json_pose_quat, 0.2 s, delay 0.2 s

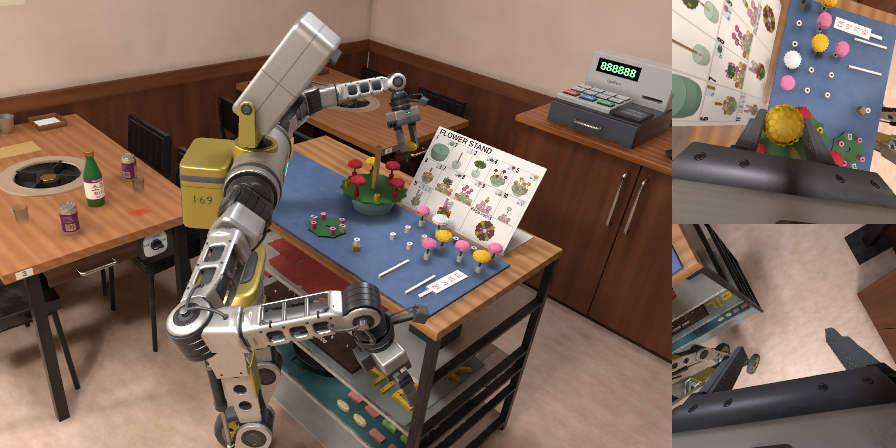R 363 -486 219, 37 21 -91, 49 -87 0, 110. L 465 514 254, 30 -30 -91, -71 -70 0, 48. Base. Camera 221 -1285 1000, 1 86 -51, 100 3 7
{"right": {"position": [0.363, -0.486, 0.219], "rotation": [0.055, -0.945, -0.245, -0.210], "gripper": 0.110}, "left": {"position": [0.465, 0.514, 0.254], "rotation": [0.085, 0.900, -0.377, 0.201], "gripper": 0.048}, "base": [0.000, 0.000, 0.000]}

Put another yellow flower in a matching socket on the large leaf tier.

{"left": {"position": [0.462, 0.536, 0.205], "rotation": [0.101, 0.863, -0.457, 0.192], "gripper": 0.038}}
